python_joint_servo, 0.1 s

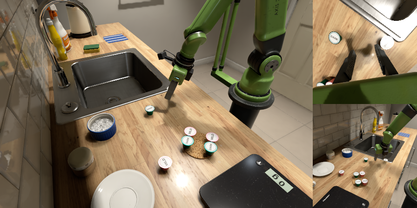R joints 18 12 135 -29 20 -139, 306 -130 49, 23 -20 -95, -67 -74 0, 52. Camera 591 347 457, -33 -69 -64, -89 45 -2
arm.servo_j([0.315, 0.214, 2.361, -0.510, 0.351, -2.425])
arm.gripper.move(0.052)

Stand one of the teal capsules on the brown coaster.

arm.servo_j([0.306, 0.175, 2.344, -0.493, 0.394, -2.477])
